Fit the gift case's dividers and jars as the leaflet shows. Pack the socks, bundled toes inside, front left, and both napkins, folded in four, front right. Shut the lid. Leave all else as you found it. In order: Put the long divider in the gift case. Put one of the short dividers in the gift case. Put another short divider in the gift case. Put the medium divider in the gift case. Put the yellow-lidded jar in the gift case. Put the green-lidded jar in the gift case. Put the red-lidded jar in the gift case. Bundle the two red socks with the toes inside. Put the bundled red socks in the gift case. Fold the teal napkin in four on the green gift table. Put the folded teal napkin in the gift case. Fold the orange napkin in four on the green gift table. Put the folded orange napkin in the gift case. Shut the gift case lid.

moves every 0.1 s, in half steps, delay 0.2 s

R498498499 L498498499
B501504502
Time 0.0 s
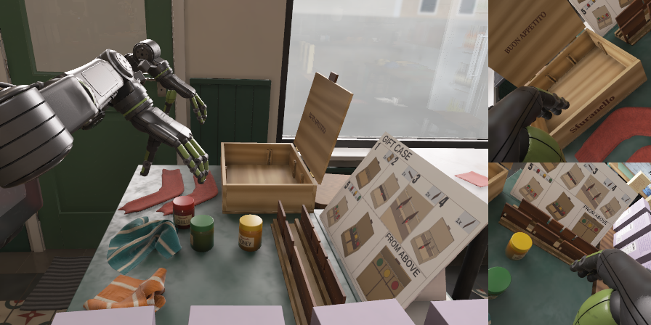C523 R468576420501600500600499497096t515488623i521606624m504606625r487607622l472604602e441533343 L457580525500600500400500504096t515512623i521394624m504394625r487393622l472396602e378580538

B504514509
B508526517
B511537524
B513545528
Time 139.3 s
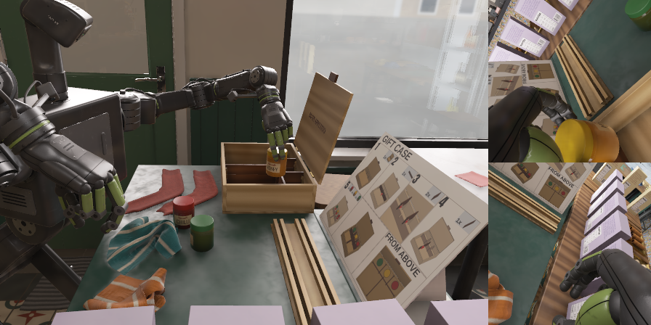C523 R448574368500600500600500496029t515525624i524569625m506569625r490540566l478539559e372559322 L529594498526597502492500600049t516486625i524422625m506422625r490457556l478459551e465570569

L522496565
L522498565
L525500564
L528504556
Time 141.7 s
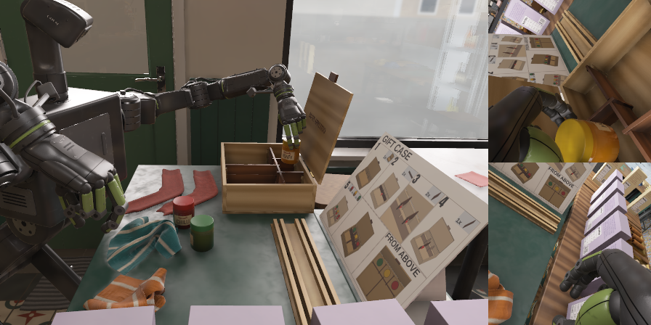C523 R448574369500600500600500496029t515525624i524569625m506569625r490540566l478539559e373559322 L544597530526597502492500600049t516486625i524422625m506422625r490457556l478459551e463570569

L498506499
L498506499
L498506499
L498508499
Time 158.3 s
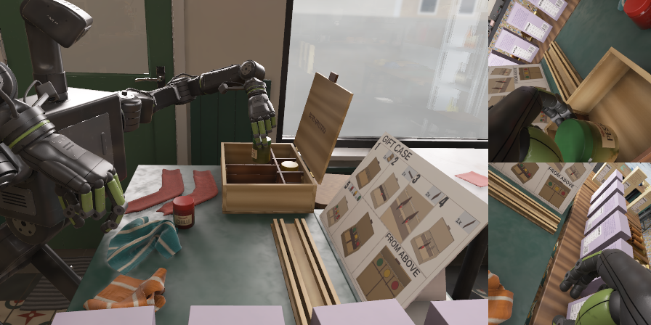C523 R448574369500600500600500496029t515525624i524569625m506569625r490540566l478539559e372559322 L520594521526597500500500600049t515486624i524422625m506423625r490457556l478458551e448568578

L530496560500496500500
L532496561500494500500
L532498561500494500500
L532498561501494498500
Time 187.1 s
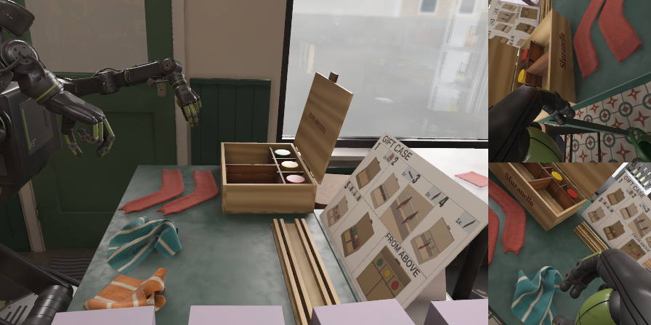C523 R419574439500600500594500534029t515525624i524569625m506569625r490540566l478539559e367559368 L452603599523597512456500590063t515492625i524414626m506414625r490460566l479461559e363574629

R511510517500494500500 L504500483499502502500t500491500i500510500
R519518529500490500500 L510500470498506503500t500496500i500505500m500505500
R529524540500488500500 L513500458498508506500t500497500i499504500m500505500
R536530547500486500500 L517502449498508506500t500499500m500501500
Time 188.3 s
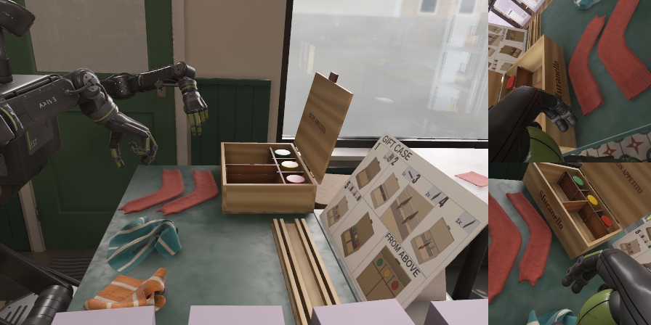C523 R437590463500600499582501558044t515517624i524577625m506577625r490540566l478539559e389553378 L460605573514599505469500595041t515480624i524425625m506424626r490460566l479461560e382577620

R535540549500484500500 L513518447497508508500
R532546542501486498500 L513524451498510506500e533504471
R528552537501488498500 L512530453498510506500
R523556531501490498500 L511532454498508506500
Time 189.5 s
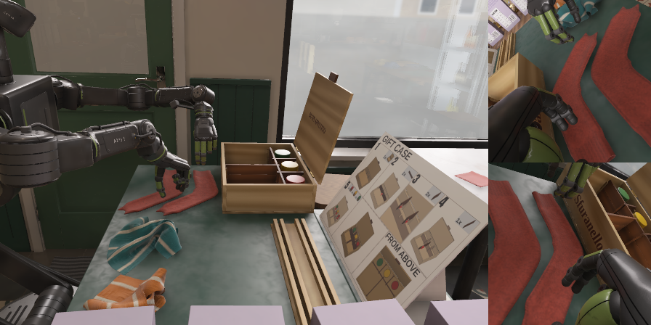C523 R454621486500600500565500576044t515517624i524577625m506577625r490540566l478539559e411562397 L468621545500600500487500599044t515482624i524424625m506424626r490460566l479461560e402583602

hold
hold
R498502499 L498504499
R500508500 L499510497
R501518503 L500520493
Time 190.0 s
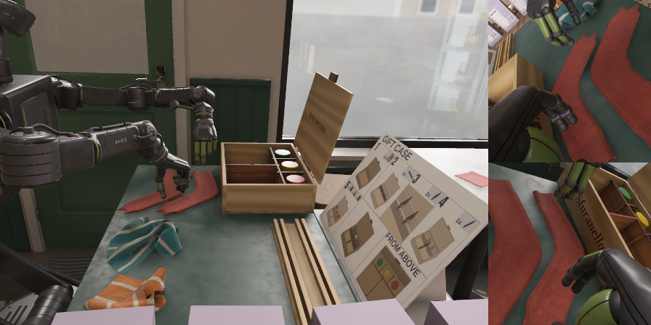C523 R455621486500600500565500576044t515517624i524577625m506577625r490540566l478539559e412562397 L468621545500600500487500599044t515482624i524424625m506424626r490460566l479461560e402583602

R499526504 L499528490
R502528504 L499532490
R502526504 L499532490
R501520503 L500524493
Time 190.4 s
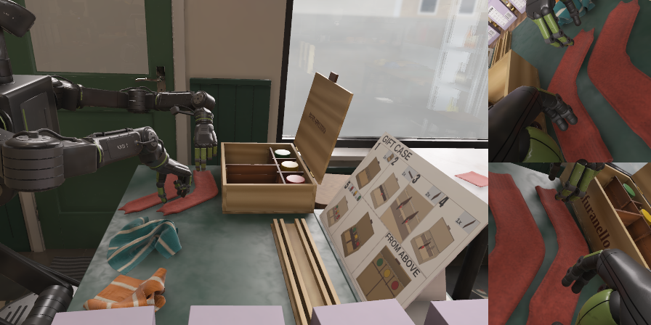C523 R455626487499600500565500576044t515517624i524577625m506577625r490540566l478539559e412564398 L468626543500600500487500599044t515482624i524424625m506424626r490460566l479461560e402585601

R499512502 L498514496
L498504499
R497500501
hold
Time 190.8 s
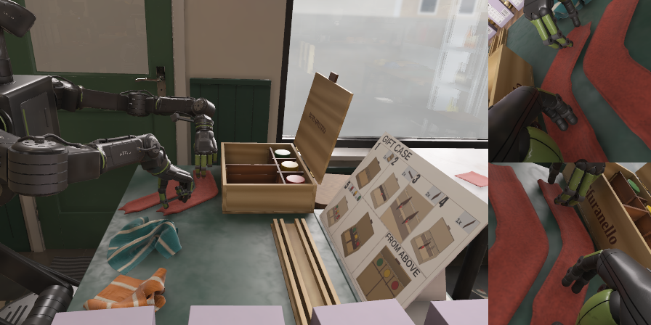C523 R456630488500600500565500576044t515517624i524577625m506577625r490540566l478539559e413567399 L468631542500600500487500599044t515482624i524424625m506424626r490460566l479461560e402588600

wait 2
R498500499 L498500499
R498502499 L498502499
R498504499 L498504499
R498504499 L497504501
R500504500 L497504501
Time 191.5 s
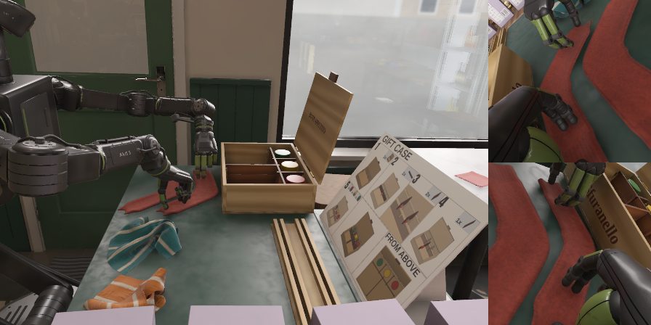C523 R456631488500600500565500576044t515517624i524577625m506577625r490540566l478539559e413567399 L468632542500600500487500599044t515482624i524424625m506424626r490460566l479461560e402588600

R499502502 L498504499
R497502501 L498504499
R498504499 L497504501
R498504499 L497504501
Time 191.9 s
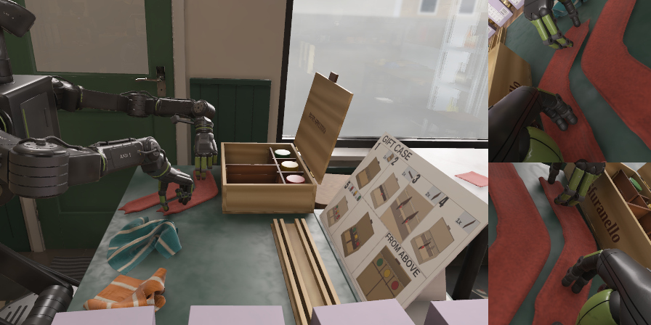C523 R456632488500600500565500576044t515517624i524577625m506577625r490540566l478539559e413568399 L468633542500600500487500599044t515482624i524424625m506424626r490460566l479461560e402589600

R498504499
R498506499m500500501
Ri499500501 L497506501
Rm501500501
Lm500500499
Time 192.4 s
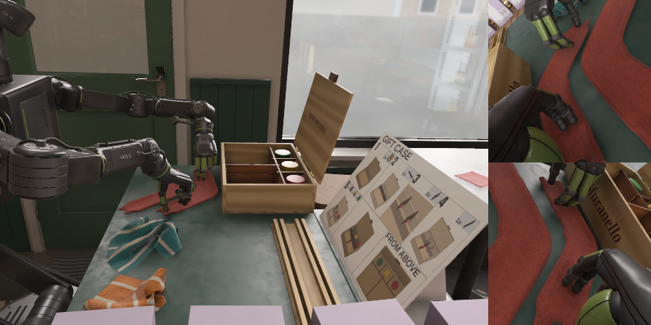C523 R456633488500600500565499576044t515517624i524576625m506576625r490540566l478539559e413569399 L468633542501600500487500599044t515483624i524424625m506424625r490460566l479461560e402589600

R498504499m501501501
hold
Ri500501500 Li499499501m500500501
L497504501
Rm500502500
hold
Rt500505500i500495499m499495500 Lt500495500i500506500m500505500
Ri500495500m500495500 L498504499
R500504500i500495500m500495500 L499506497i500507499m500505500
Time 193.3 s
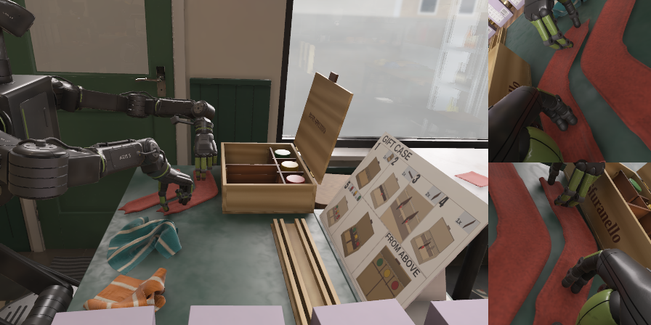C523 R456632488500600501565499576044t515517624i523576626m507576625r490540566l478539559e413569399 L468633542500600500487500599043t515483624i523424626m506424625r490460566l479461560e402589600

R501504503t500504500i500496500m500495500 L498506496t500496500i500507499m500505500
R501506503i500495500 L498504496t500496500m500505500
R501506503t500503500i500495500m500495500 L499504494i500504500m500505500
R500504500t500504500i500495500m500496500 L499504494t500495500i500504500m500505500
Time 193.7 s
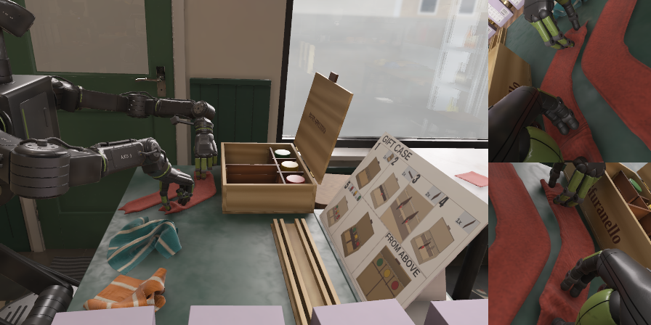C523 R456632489500600501565499576032t515523624i523570625m506569625r490540566l478539559e414569399 L468633541500600500487500599032t515479624i523433625m506431625r490460566l479461560e402589599

R500504500i500495500m500496500 L499504494t500495500i500504500m500505500
R501506503t500504500i500495500m500496500 L498504496t500495500i500504500m500505500
R501506503t500504500i500495500m500496500 L498506496t501495500i500504500m500505500
R500504500t500504500i500495500m500496500 L498506496t501494500i500504500m500505500
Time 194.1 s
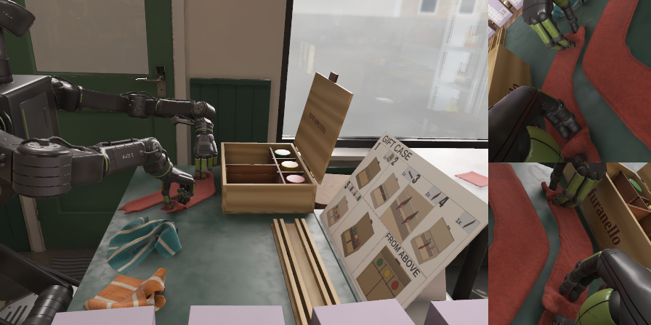C523 R457632489500600501565499576023t515526624i524564625m506564625r490540566l478539559e414569400 L469633540500600500487500599023t514475624i523438625m506437625r490460566l479461560e402589598

R500506500t500504500i500495500m500496500 L498504496t501494500i500504500m500505500
R501506503t500504500i500495500m500495500 L499504494t500494500i500504500m500505500
R501506503t500504500i500494500m500495500 L499506494t500494500i500505500m500505500
Rt500504500i500495500m500495500 L498506496t500494500i500505500m500506500
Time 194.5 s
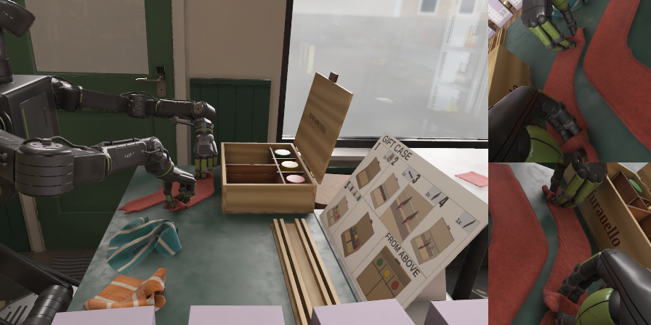C523 R458632490500600501565499576013t515531624i524558626m506559625r490540566l478539559e415569401 L469633539500600500487500599012t515470625i523443625m506442626r490460566l479461560e403589598

R498506499t500505500i500494500m500495500 Lt500493500i500505500m500506500
Rt500505500i500494499m500495500 Lt500493500i500505500m500506500
Rt500505500i500494499m500495500 L497504501t501492499i500505499m500506499
Rt500506500m500495500 Lt501491498m499504498
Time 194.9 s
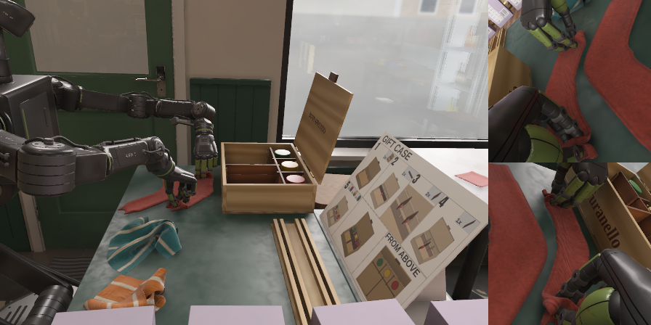C523 R458632491500600501565499576002t515535625i524552626m507553625r490540566l478539559e415569402 L469633538501600500487500599001t514464625i524448626m507448626r490460566l479461560e403589598

Rt500504499i499497499 L497506501t502479493i497508497m499510495r500499498l500500498
Rt501515496i498494498m499493497r500500499l501500499 Lt504470487i496512495m498514492r500500497l501500497
Rt502526490i496489495m498488493r500500497l501500497 Lt504467485i495514494m498516491r500500497
Rt503534485i495485493m498485491 Lt504467485r500500497l501499497
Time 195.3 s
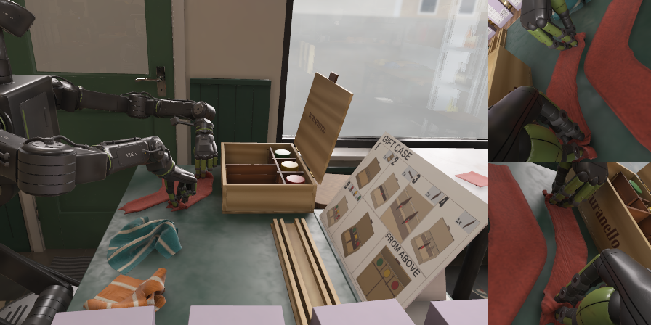C523 R458632491500600500565500576000t515535626i524548625m507550626r490540566l478539559e415569402 L469633538501600500487500599000t514463626i524450625m508449626r490459565l479461559e403589598

Rt504533485r500500497l501500497 Lr500500497
R498506496r500500497 Li499516493m499516491r500500497l500500498
Ri496485493r500500497l500500498 Lr500500497l500500498
Rr500500497l500500498 Ll500500498
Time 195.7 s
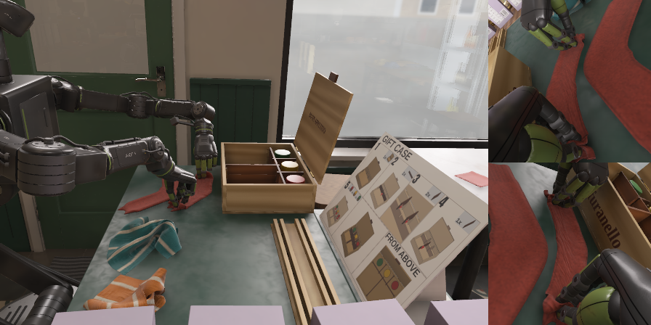C523 R458632491500600500565500576000t514537625i522548625m505550626r490540562l479539556e415569402 L469633538500600500487500599000t513463625i519450625m505450626r490460561l479460555e403589598

Rl500500498 Li497514494r500499497l500499498
Rr500501497l500501498 Ll500499498
Ri494488494l500501498
R498502496 L497502501r500499499l500499499
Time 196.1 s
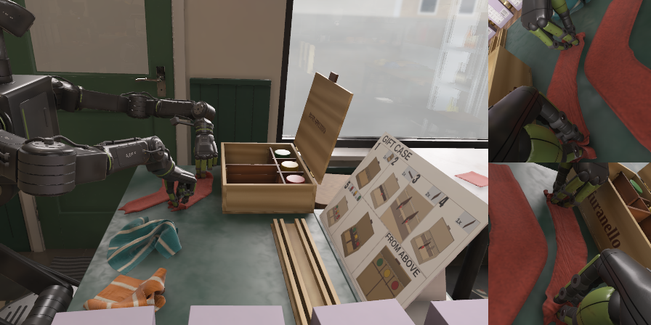C523 R458632491500600500565500576000t514537625i525546624m505550626r490540559l479539553e415569402 L469633538501600500487500599000t514463625i522451625m507450626r490459558l479459553e403589597

R498498496r499501499l500501499 L497496501t505467485l500499499
R499486497i494487494 L497486501r499499499
R498472499r500501499l500501499 L497472501r499499499
R496462499r500502499 L497460501
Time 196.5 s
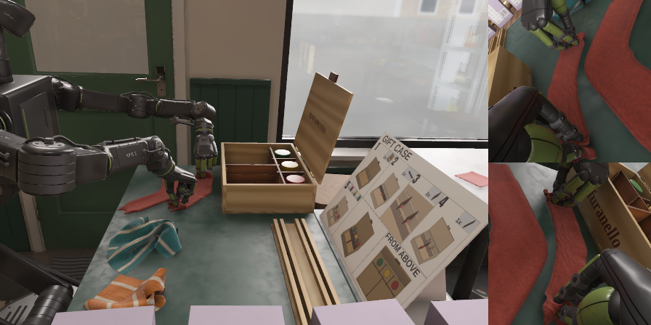C523 R458632491500600500565500576000t514538625i525547625m505550626r490541557l478541551e415569402 L469633538500600500487500599000t514463625i522451625m507450626r490458557l478458551e403589597

R498456499 L497456501
R497456501 L497456501r500499500
R494460501 L496456499
R488466500 L490460501
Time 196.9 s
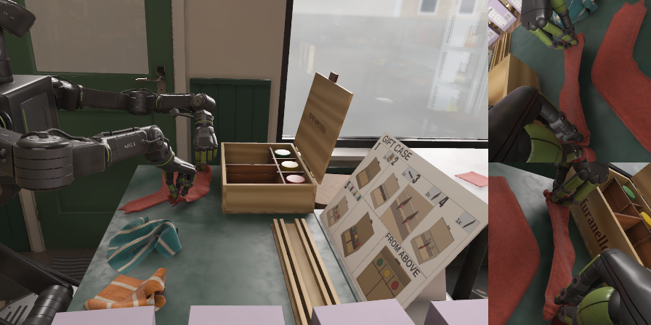C523 R458624491500600500565500576000t514537625i524547625m505550626r490543556l478542551e415566401 L469625538500600500487500599000t514463625i522451625m507450626r490458556l478458551e404586598

R484470499 L483468501
R477476499e494484494 L477476499
R470482502e494484494 L471482500
R466488501 L466488501
